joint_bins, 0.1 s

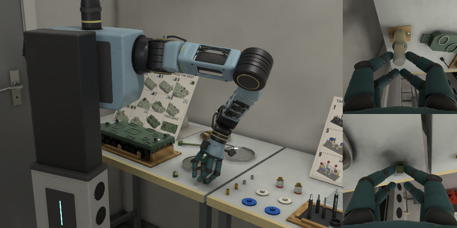R joints 76 98 -126 125 -93 60 -31, 165 -331 806, -35 27 -90, -62 -79 0, 14, tips 18 -15 131, 19 15 131, -19 16 131, -19 -16 131. L joints 75 43 -86 59 -98 93 -97, 532 365 896, -22 9 -97, -39 -92 0, 20, tips 19 17 131, 19 -19 131, -19 -8 128, -19 8 128. Torso joints 736. Base. Camera -1081 -774 1449, 87 39 -30, 41 -91 0

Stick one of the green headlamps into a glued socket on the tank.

128 128 128 128 128 128 128 14 128 129 128 128 128 128 128 127 128 128 129 128 132 130 129 132 129 134 133 82 127 134 128 128 122 128 128 121 129 128 135 129 128 128 128 128
